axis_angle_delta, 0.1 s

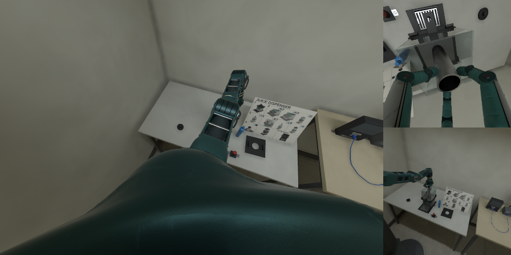R 560 -311 322, 27 8 -96, 90 32 29, 44, tips 0 -29 151, 27 15 152, -27 16 152. Base. Camera 94 -9 992, 47 -7 -88, -15 -99 0

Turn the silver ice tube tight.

position: 0.0 0.0 0.1; rotation: 0.02 0.00 -1.00 31.0; gripper: 2.9; thumb: 0.0 1.6 -0.6; index: -2.2 -1.3 -1.1; middle: 2.3 -1.3 -1.1
base: 0.0 0.0 0.0
